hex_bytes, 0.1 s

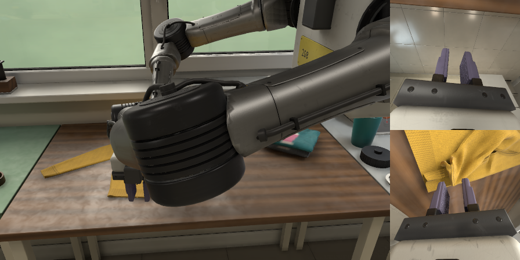R -91 501 750, -1 93 38, -11 -38 92, 26. L -124 441 556, 0 100 0, 100 0 -3, 24. Base. Camera 584, 0 46 89, 100 1 0

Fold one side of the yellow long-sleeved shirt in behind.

7F085F7F983D81074E876800800800800800800BFE800800800
